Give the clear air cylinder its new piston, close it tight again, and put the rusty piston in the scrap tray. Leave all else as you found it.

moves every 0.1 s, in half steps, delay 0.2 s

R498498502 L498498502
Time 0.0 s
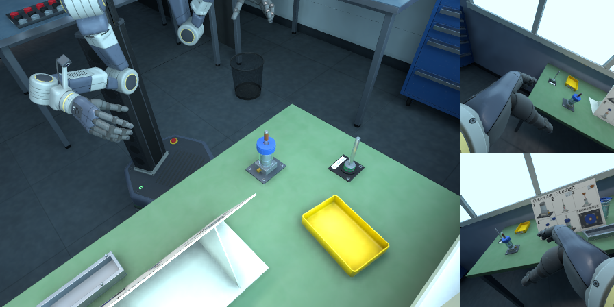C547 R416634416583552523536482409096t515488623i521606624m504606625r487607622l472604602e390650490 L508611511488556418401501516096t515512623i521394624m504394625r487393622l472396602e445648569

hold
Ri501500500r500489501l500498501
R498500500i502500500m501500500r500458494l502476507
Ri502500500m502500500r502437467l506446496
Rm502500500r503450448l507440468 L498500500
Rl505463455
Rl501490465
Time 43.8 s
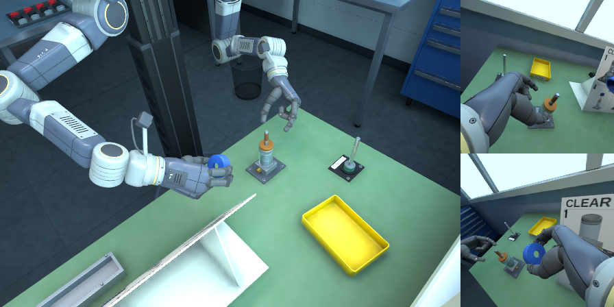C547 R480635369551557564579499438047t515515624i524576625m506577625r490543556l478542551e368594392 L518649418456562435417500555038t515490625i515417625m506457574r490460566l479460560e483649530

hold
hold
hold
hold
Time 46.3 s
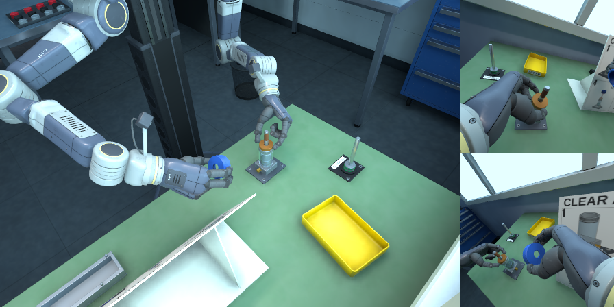C547 R481636369551558564579500438047t515515624i524576625m506577625r490543556l478542551e368594392 L513658410457562434417500555023t515480624i515428625m506457575r490460566l479461560e486650529

Lt500493499i500507499m500500498r500500498l500500498
Lt501488498i501514498m500500497r500500497l501500497
Lt501487497i502514497m500500497r500500497
Lt501485497i502514497m500500497r500500497l501499497
Li501514497m500500497r500500497
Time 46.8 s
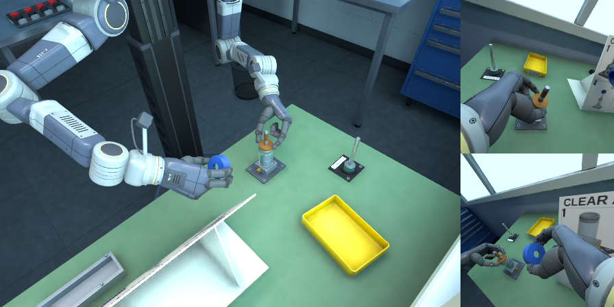C547 R481636369551558564579500438047t515515624i524576625m506577625r490543556l478542551e368594392 L513658410457562434417500555020t515478624i515429625m506457572r490460564l479461558e486650529

Lm500500497r500500497l500500498
Lm500500497r500500497l500500498
hold
Lm500500497r500499497l500499498
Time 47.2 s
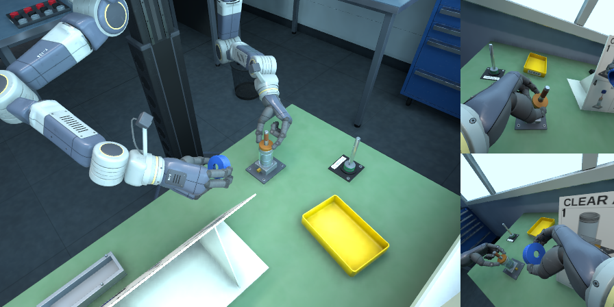C547 R481636369551558564579500438047t515515624i524576625m506577625r490543556l478542551e368594392 L513658410457562434417500555020t515477624i515429625m506457567r491460559l479460554e486650529

L500496502
L500484502m500500497l500499498
L500468502m500499498r499499499
L500438504
L500414504
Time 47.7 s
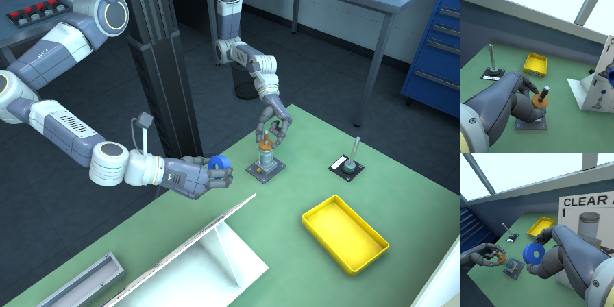C547 R481636369551557564579500438047t515515624i524576625m506577625r490543556l478542551e368594392 L513656409457562435417500555020t515477624i515429625m506457564r491459557l478459552e486650528

L501406506m500499499r500498499
L505412514
L519440532
L536470555
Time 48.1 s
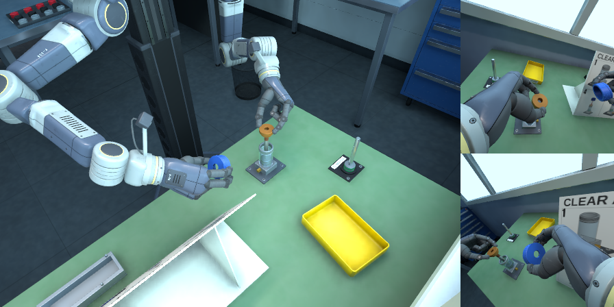C547 R481636369551557564579500438047t515515624i524576625m506577625r490543556l478542551e368594392 L513638410457562434417501555020t515477624i515429625m506455563r490457556l478459551e491650520

L548498576
L552520583
Rt502534491m500483495 L545552570
L533578549
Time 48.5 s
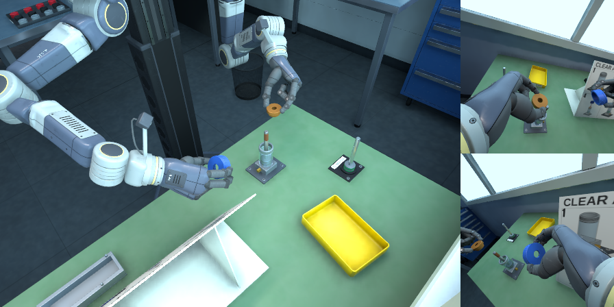C547 R481636369551557564579500438047t515515624i524576625m506577625r490543556l478542551e368594392 L522633423457562434417500555021t515477624i515429625m506455563r490457556l478459551e486650525

L517598526
L505606510
L500608502
L500606502
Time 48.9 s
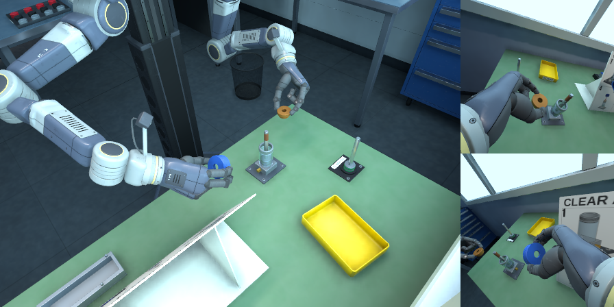C547 R481636369551558564579500438047t514515624i524576625m506577625r490543556l478542551e368594392 L527652431457562435417500556021t514477624i515429625m506455563r490457556l478459551e476647534

L500594504
L500576504
L500552504
L500530504
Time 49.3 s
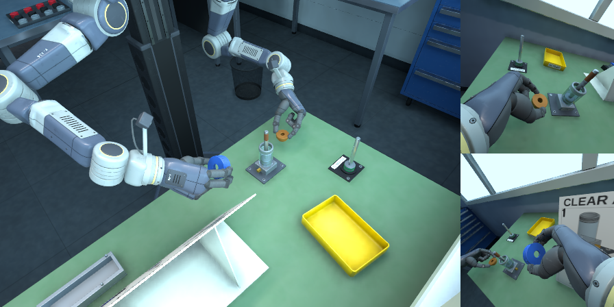C547 R481636369551558564579500438047t514515624i524576625m506577625r490543556l478542551e368594392 L528674431457562434417500556021t514477624i515429625m506455563r490457556l478459551e474647536

L500512502
hold
hold
hold
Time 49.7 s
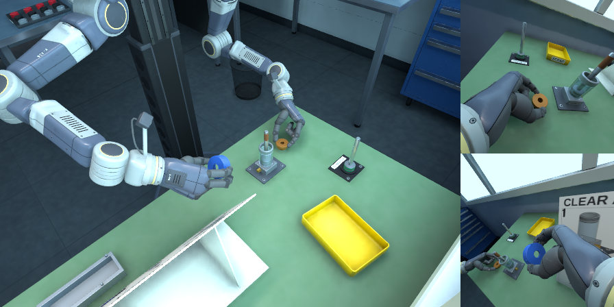C547 R481636369551558564579500438047t514515624i524576625m506577625r490543556l478542551e368594392 L528680431457562434417501555021t515477624i515429625m506455563r490457556l478459551e474647536

L498502502t501487498i502512498
Lt501497501i501501501m500501502
Lt501510502i500483502m500501505r500502502l500500501
Lt500524501i500473500m500500506r500501503
Lt500530499i500471497m500500506r500503507l500501504
Lt500522497i500482496m500500506r500501508l501502507
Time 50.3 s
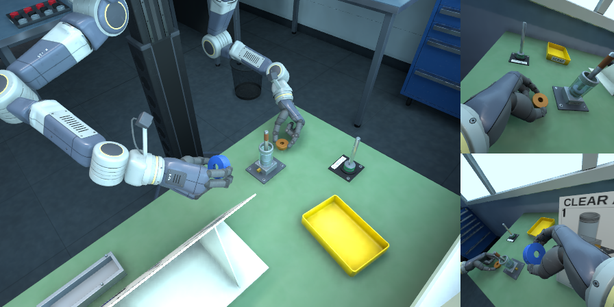C547 R481636369551558564579500438047t514515624i524576625m506577625r490543556l478542551e368594392 L528680432457562434417500555030t516482626i515419628m506456566r490458557l478459552e474647536

Lt500514497m500501505
Lr500500502
Lr500500501
Rt504534491 Ll500500501
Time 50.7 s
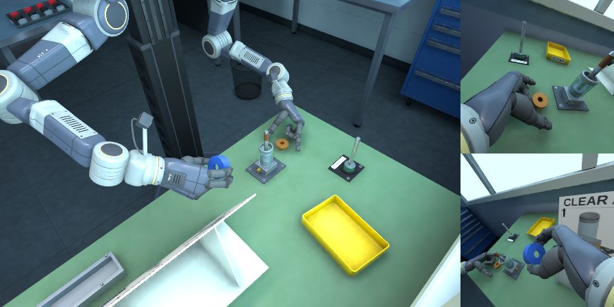C547 R481636369551558564579500438047t514515624i524576625m506577625r490543556l478542551e368594392 L527680431457562434417500555070t515511623i515396624m506456573r490459565l479461558e474647536

L500498502t500498501i500502501
L503480506t500490501i500510501
L505456510t500488501i500512501
L505438512498500502500t500487501i500512496
L505428508496500502500i500511489
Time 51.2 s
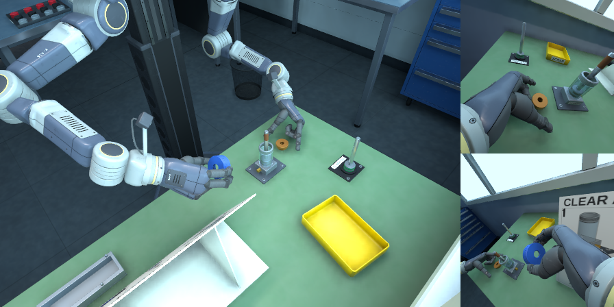C547 R481636369551558564579500438047t514515624i524576625m506577625r490543556l478542551e368594392 L528677432457562434417501555063t515508624i515404626m506457574r490460566l479461560e474646536

L495430492491500507500i501512483
L483438474483502512500t500499497i501510487
L472454459477502514500t500495493i501510493
L465468447474500517500t500489485i501510498
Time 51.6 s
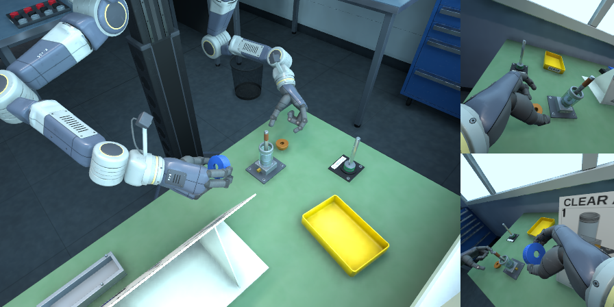C547 R481636369551558564579500438047t514515624i524576625m506577625r490543556l478542551e368594392 L527662431455557431417500555043t515497625i516421611m506457574r490460566l479461560e475647535

L460480442477500514500t500489484i501505500
L458490440483500510500t501490488i501505500
L462498443491500507500t501491495
L467500449496500502500t501490499
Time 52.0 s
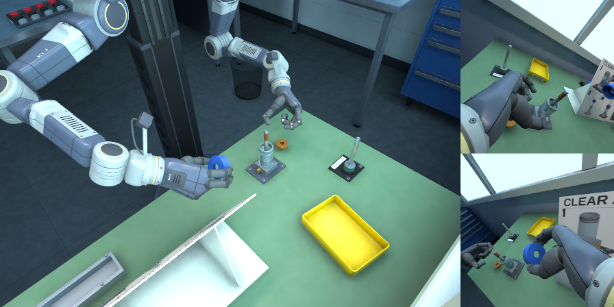C547 R481636369551558564579500438047t514515624i524576625m506577625r490543556l478542551e368594392 L519655418449539424417500556026t516484609i517430608m506457574r490460566l479461560e478648534

L474502462t500498499i500503499
L482502478t500504500i500501500
L489500489t501498500
Lt501497500
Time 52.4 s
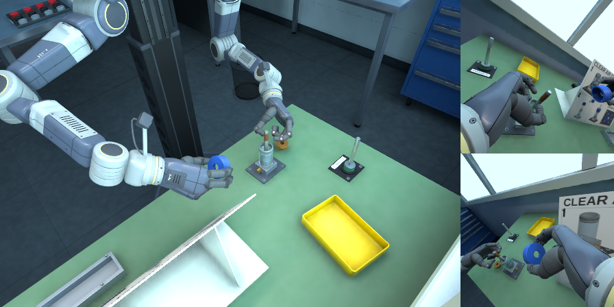C547 R481636369551558564579500438047t514515624i524576625m506577625r490543556l478542551e368594392 L512656408448536423417500556016t517476606i518434607m506457574r490460566l479461560e482649531

L500500502t500496500
Lt500498499i500502499
Lt499500500i500499500
Lt500499500
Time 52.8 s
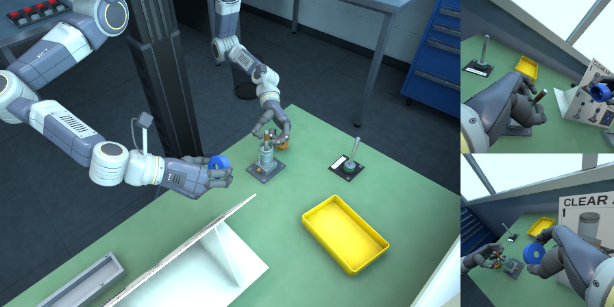C547 R481636369551558564579500438047t514515624i524576625m506577625r490543556l478542551e368594392 L511656407448536423417500556014t517474606i518434607m506457574r490460566l479461560e482649531

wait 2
L500498504t500495500i500505500
L501498506498498502500
Li500505500
L498498502500500500500t500498500i500505500
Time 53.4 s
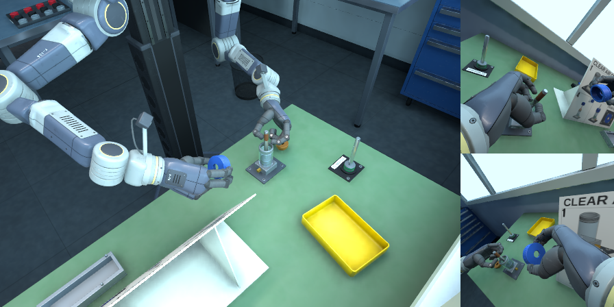C547 R481636369551558564579500438047t514515624i524576625m506577625r490543556l478542551e368594392 L512656407448536422417500555008t517470606i518437608m506457574r490460566l479461560e482649531

Li500505500
L500498502t500498500i500505500
Lt500497500i500505500
Lt501496500i501505500
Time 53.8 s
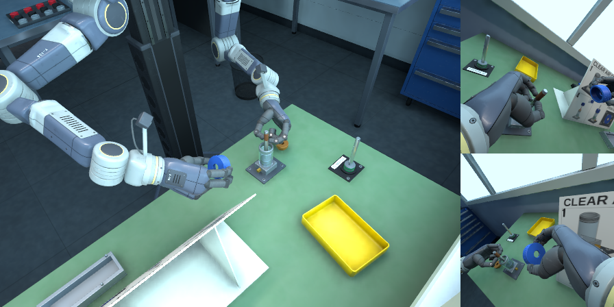C547 R481636369551558564579500438047t514515624i524576625m506577625r490543556l478542551e368594392 L511655407448536422417500555003t517467606i518442608m506457574r490460566l479461560e482649531

L500498504t500501499i500501499
L500496504t501494496i501506495m500500499r500500499l500500499
L500484502t502488493i503512492m500500497r500500497l500500497
L500466502t502483491i503515490l501500497
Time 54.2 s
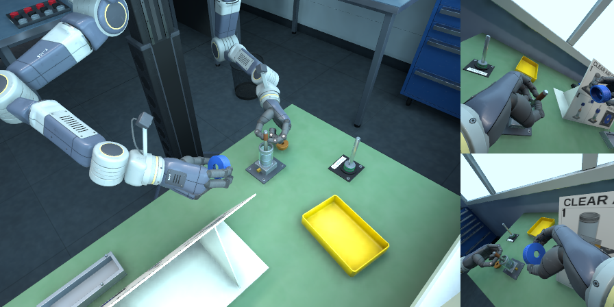C547 R481636369551558564579500438047t514515624i524576625m506577625r490543556l478542551e368594392 L511655407448536422417500555002t517467606i519444608m506457574r490460566l479461559e482649531

L500436504m500500497r500500497
L500412504t502482490i504516490m500500497r500500497l501499498
L506406503i503517489m500500497l500500498
L515414507m500500497r500500497l500500498
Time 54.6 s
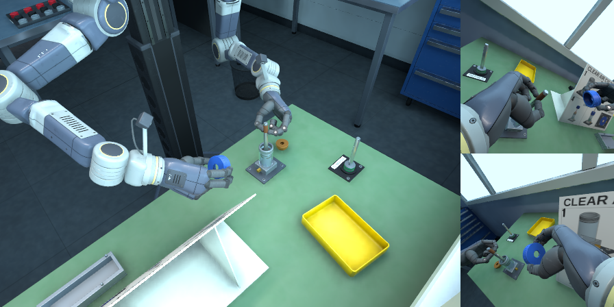C547 R481636369551557564579500438047t514515624i524576625m506577625r490543556l478542551e368594392 L512643407449536422417500555001t518466607i519444608m506457570r490460562l479460556e484649529

L540442514t502482489m500500497l500500498
L568470521m500500497r500499497l500499498
L589488525500492500500
L597498531504482500500m500499498r500499498l500499498
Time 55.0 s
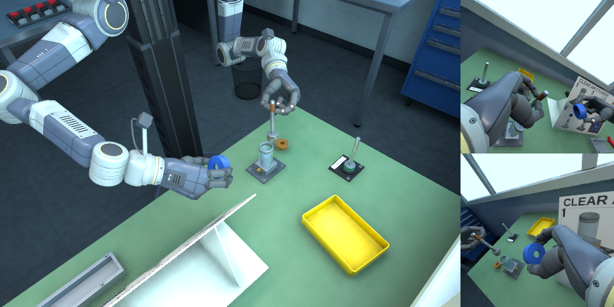C547 R481636369551557564579500438047t514515624i524576625m506577625r490543556l478542551e368594392 L520630409449536422417500555001t517466607i519444609m506457566r490460559l479460553e488650523

L600500532508468499500
L598500532510456499500
L596498533510450499500m500499499r499499499l500499499
L598498532512448499500
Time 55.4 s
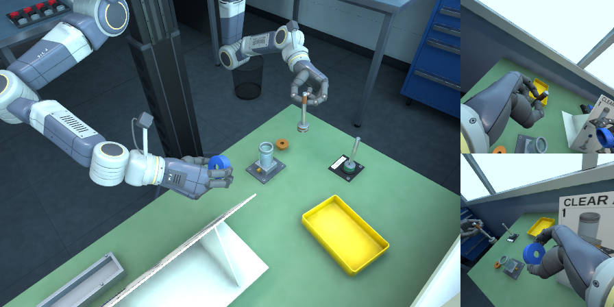C547 R481636369551558564579500438047t514515624i524576625m506577625r490543556l478542551e368594392 L543630415467540415406498535001t517466607i519444609m506456564r490459557l478459551e491650520

L597498531512446499500
R500498502 L597500529512446499500
L595498527512448497500
L591498525510450497500
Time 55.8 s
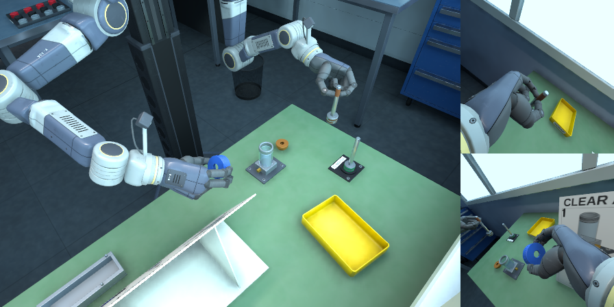C547 R481636369551558564579500438047t514515624i524576625m506577625r490543556l478542551e368594392 L566630421502548413400497496002t517466607i519444609m506455563r490458556l478458551e496650515

L574498521508458499500
L554498515508470499500
L527498509504484500500
hold
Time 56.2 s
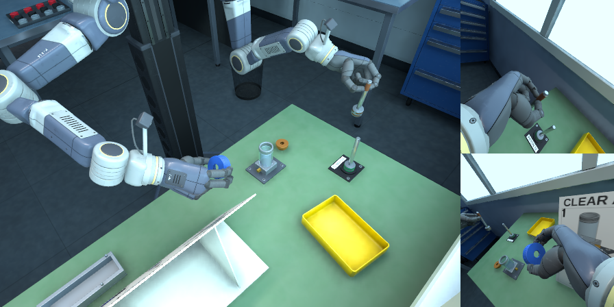C547 R481636369551558564579500438047t514515624i524576625m506577625r490543556l478542551e368594392 L584631426529554421406499465002t517466607i519444609m506455563r490458556l478458551e502648507

L498498502500498498500
L498498502
hold
hold
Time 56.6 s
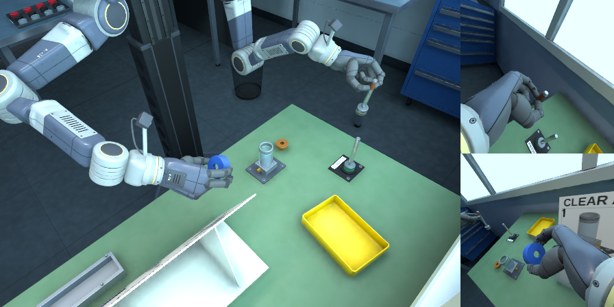C547 R480636369551558564579500438047t514515624i524576625m506577625r490543556l478542551e368594392 L585631426531554422407500463002t517466607i519444609m506455563r490458556l478458551e502648507

B502500496
B508498484
B516496467
B523494452
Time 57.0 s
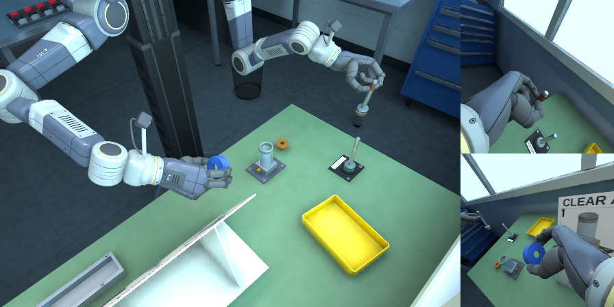C547 R479635368552558563577500437047t515515624i524576625m506577625r490543556l478542551e367594392 L584630423530554421406500465002t517466607i519444609m506455563r490458556l478458551e503648504

B528493442
B531492436
B531492436
L499494506500500500500 B528492441
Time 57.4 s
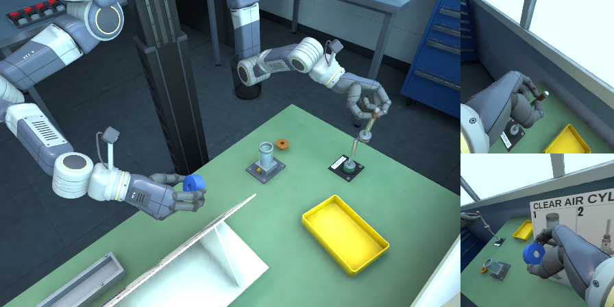C547 R461636351562558554565500424047t515515624i524576625m506577625r490543556l478542551e355594394 L574631387516554417402500481002t517466607i519444609m506455563r490458556l478458551e508648482

B523494451
B517496465
L501498508 B509498482
hold
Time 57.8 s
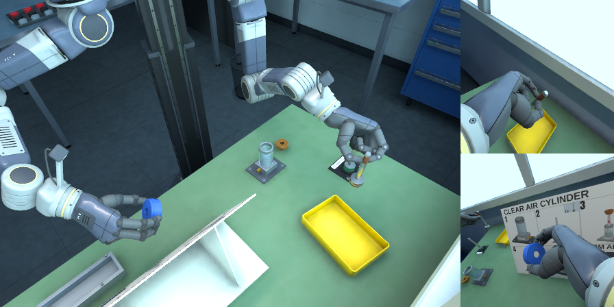C547 R442636339569557544553500415047t515515624i524576625m506577625r490543556l478542551e344594399 L559630358503554416400500496002t517466607i519444609m506455563r490458556l478458551e509648462

hold
hold
hold
hold
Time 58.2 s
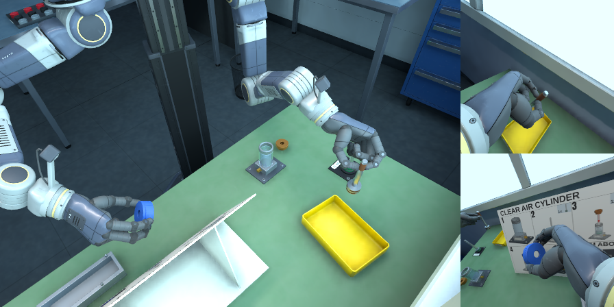C547 R441635340570558543553500415047t515515624i524576625m506577625r490543556l478542551e343594399 L559630357503554416400500497002t517466607i519444609m506455563r490458556l478458551e509648461

hold
hold
hold
L502522500500504500500
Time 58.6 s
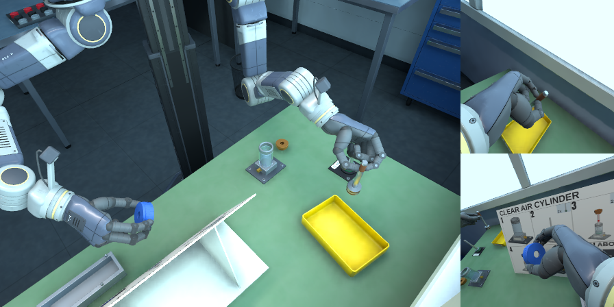C547 R441636339570557543553500415047t515515624i524576625m506577625r490543556l478542551e344594399 L559631357503554416400500497002t517466607i519444609m506455563r490458556l478458551e509648461

L502550496500506500500
L502562498500506500500
L502564500t504482489i503516489r500499499
L502566502
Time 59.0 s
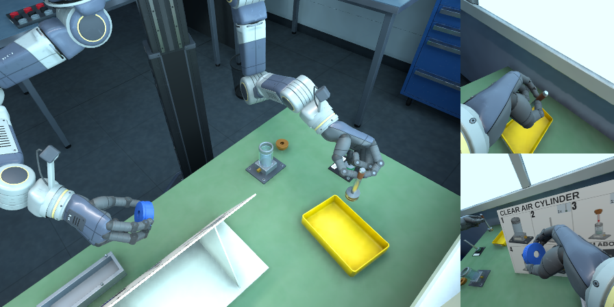C547 R441636339570558543553500415047t515515624i524576625m506577625r490543556l478542551e344594399 L559640356500554416400500500002t517466607i519444609m506455563r490458556l478458551e508649465

L500564504
L500564504
L500562502
L500546500504500500500
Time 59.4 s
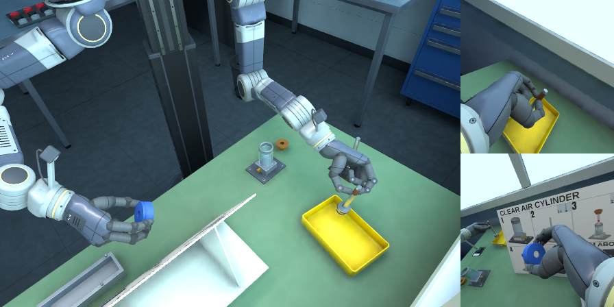C547 R441636339570558543553500415047t515515624i524576625m506577625r490543556l478542551e344594399 L559654356499554416400500501002t519466607i519444609m506455563r490457556l478458551e506650470

L500528496508500499500
L501512486516500500500
L500506478524500502500
L501508472530500501500
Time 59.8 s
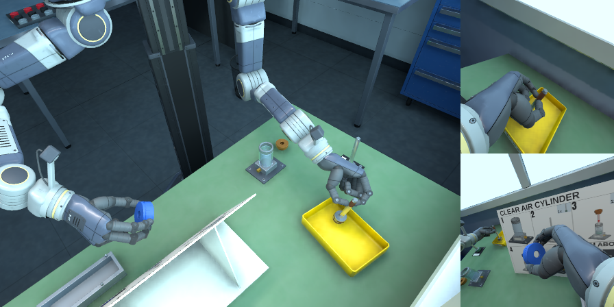C547 R441636339570558543553500415047t515515624i524576625m506577625r490543556l478542551e344594399 L559662354499560420400500501002t519466607i519445608m506455563r490457555l478458551e506650468

L501512468536500500500
L501514466538500500500
L501518468538500500500
L501520470538500500500
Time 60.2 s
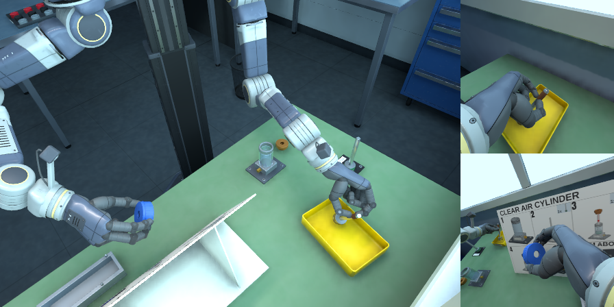C547 R441636339570558543553500415047t515515624i524576625m506577625r490543556l478542551e344594399 L559665347499578438400500501002t521466607i519445608m506455563r490457555l478458551e511646453

L499522472536500498500t499482488
L499532474536500498500
L500540478536500500500
L503542488532500501500
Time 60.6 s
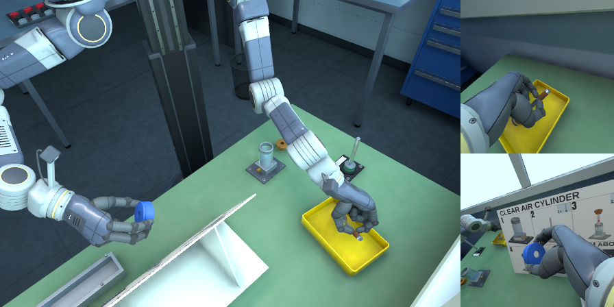C547 R441636339570558543553500415047t515515624i524576625m506577625r490543556l478542551e344594399 L559672341500593463400500501002t520466607i519444608m506455563r490457555l478458551e515638437

L502540496526500499500
L500530500520500498500
L500518502512500499500
L502508502506500501500
